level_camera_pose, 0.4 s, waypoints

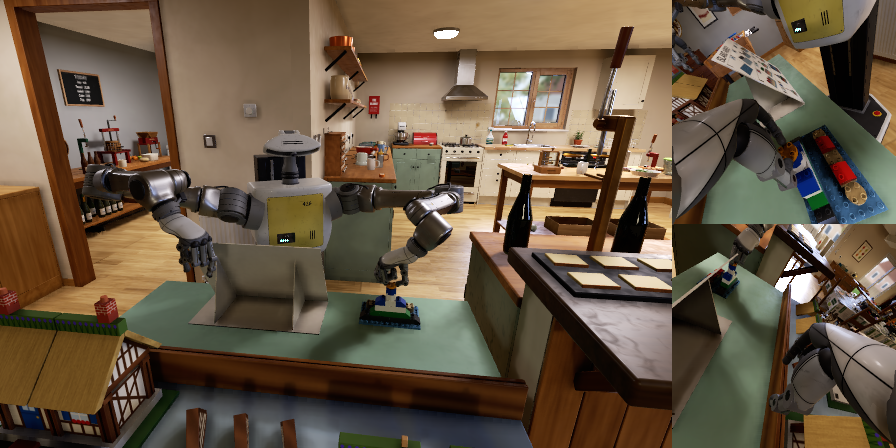R -348 379 801, -2 100 1, 92 2 -39, 34, tips 13 16 134, 16 86 135, 7 47 80, -11 43 71. L 173 505 962, 1 99 13, 99 0 -13, 13, tips 16 -29 123, 18 -68 124, 7 -49 68, -11 -47 60. Base. Camera 637, 0 30 95, 100 0 0
R413595450498600501592502461034t500500500i500500500m500500500r500500500 L543626490501599513599500487013t500500500i500500500m500500500r500500500 B500500500

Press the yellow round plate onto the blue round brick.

Ri500501500 L544626491501599513599500487000t501489497i502511495
